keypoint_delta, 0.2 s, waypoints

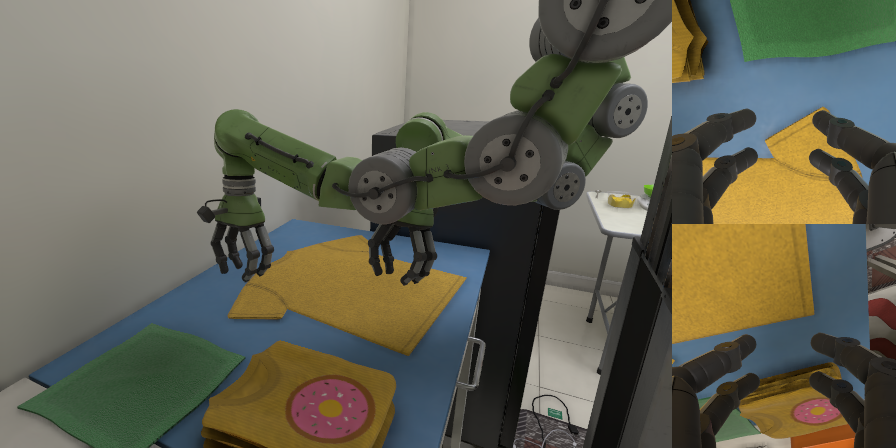R 112 345 662, -17 96 -24, 71 -5 -70, 43, tips 18 -30 147, 18 30 147, -18 30 147, -18 -30 147. L -188 348 691, -4 99 -10, -82 3 58, 45, tips 18 30 147, 18 -31 147, -18 -31 147, -18 31 147. Base. Camera 488, 0 35 94, 100 1 0

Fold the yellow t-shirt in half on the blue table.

R495505491503500495497500501t500500500 L494505507501500486503500506t500500500i500500500m500500500r500500500 B500500500
